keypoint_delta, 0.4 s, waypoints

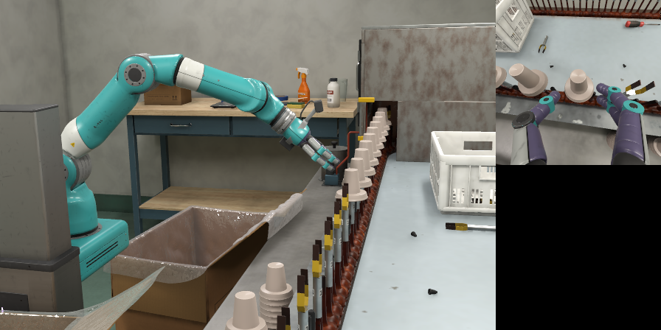R 181 296 1356, 76 65 -9, -11 0 -99, 50, tips 0 -33 122, 10 31 123, -10 32 124. Camera 635, -1 22 98, 100 3 0

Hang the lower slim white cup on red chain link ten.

R437463507502501522497501480t500489500i500511500m500511500
